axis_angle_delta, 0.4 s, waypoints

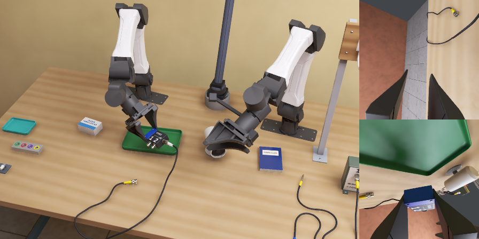R 352 -121 78, 13 72 -68, -91 37 21, 49. L 444 124 195, 77 -42 -48, -50 7 -86, 42. Camera 1317 432 1042, -71 -32 -63, -39 92 -3

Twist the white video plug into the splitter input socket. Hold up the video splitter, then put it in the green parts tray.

right position: -1.8 -2.8 -0.5; rotation: -0.46 -0.32 0.83 20.1; gripper: 3.9
left position: -2.0 2.5 -0.5; rotation: 0.59 0.79 0.19 10.7; gripper: 4.2
